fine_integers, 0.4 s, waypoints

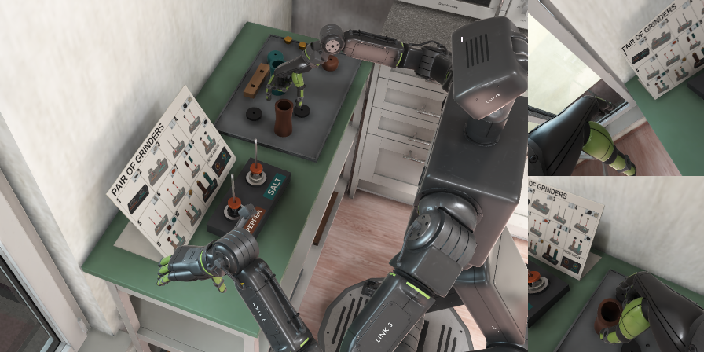R 523 -297 914, -2 38 -93, 100 6 0, 50, tips 15 2 125, 15 91 125, 6 43 74, -9 41 66, -21 39 59. L 475 368 1025, 0 0 -100, -100 0 0, 96, tips 15 12 123, 21 -106 124, 4 -106 125, -13 -107 122, -28 -104 102. Base. Camera 135 848 2085, 23 -58 -78, -93 -36 0
52348,-29681,91379,-19379,-20662,-3825,4973,1472,237,12489,1501,9088,12542,640,4333,7433,-950,4070,6566,-2103,3892,5940,47487,36835,102481,22202,-22187,-13,9600,1502,1196,12309,2111,-10564,12424,399,-10618,12530,-1256,-10691,12154,-2815,-10436,10223,0,0,0

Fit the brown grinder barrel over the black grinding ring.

52245,-29581,89859,-19527,-20635,-3761,4555,1472,437,12489,1501,8588,12542,568,4332,7394,-958,4067,6534,-2081,3886,5944,47478,36822,102493,22206,-22190,-21,9600,1500,1195,12310,2112,-10563,12425,399,-10616,12531,-1257,-10692,12153,-2816,-10435,10223,-4,9,4
